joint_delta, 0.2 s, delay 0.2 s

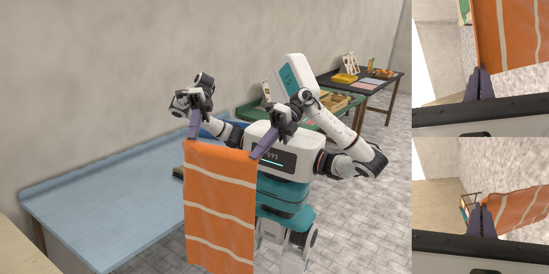R joints 131 39 -81 88 -89 70 -45, 573 -111 1420, 80 38 -47, -50 0 -87, 3. L joints 124 30 -69 88 73 -89 -37, 571 112 1419, 85 -17 -49, -50 0 -87, 3. Torso joints 377. Base. Camera 1404 492 1880, -76 -50 -41, -56 83 3

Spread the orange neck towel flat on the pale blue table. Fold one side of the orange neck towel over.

R501500500501500501500497 L500501500501500499502497 B623500501
